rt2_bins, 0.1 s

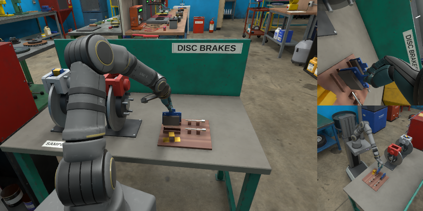R 593 6 879, 11 -32 -94, 95 30 0, 0, tips 13 33 104, 18 44 105, 7 45 105. Base. Camera -144 -254 1350, 79 34 -50, 38 -92 -3

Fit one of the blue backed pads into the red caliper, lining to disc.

0 127 134 143 128 128 141 255 128 128 128 128 128 128 128 128 128 128 128 128
